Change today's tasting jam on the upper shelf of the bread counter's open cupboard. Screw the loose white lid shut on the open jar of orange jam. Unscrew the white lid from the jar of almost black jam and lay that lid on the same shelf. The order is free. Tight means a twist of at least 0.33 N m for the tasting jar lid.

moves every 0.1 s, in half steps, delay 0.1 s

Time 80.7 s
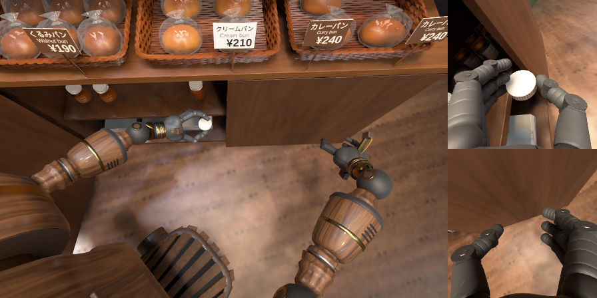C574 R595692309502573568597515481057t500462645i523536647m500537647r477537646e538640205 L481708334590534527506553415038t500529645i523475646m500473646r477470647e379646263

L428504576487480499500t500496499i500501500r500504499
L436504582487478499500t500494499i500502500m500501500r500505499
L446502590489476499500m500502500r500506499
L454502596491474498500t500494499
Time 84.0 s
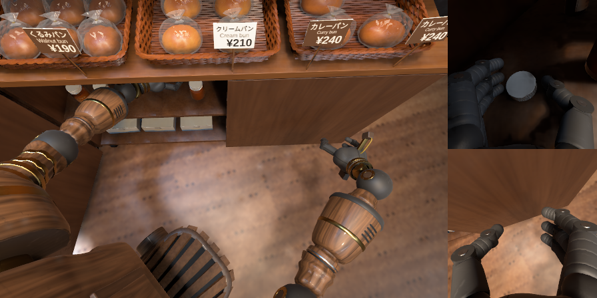C574 R595692309502573568597515481057t500462645i523536647m500537647r477537646e538640205 L454715394569537562554531421056t500538644i523465646m500465646r477463647e399643290

R500498500 L482474472502502499500t500502500
L470476452502504499500t500497500
R500498500 L459482435500506500500t500495499
L454486426500506500500t500495500
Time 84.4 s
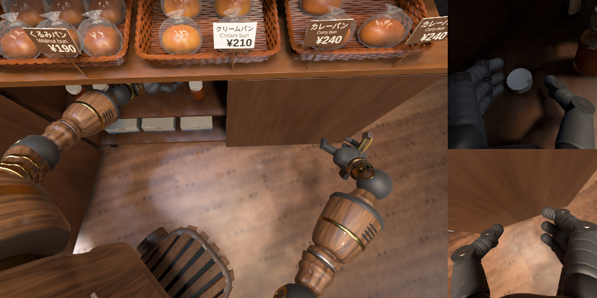C574 R595692309502573568597515481057t500462645i523536647m500537647r477537646e538640205 L450711388570537561552532421060t500542645i523465646m500465646r477463647e387641285

L458490425
L465492427
L472492431499502498500
L478492436
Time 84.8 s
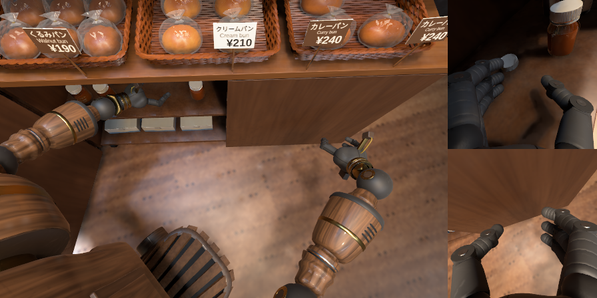C574 R595692309502573568597515481057t500462645i523536647m500537647r477537646e538640205 L441708372571538559550532420056t500538645i523465646m500464646r477463647e369632277

L487492437502500499500
L495492437502498499500t500504500i500495500m500495500r500497499
L509494437t500513500i500487500m500487500r500488500
L524496439500496500500
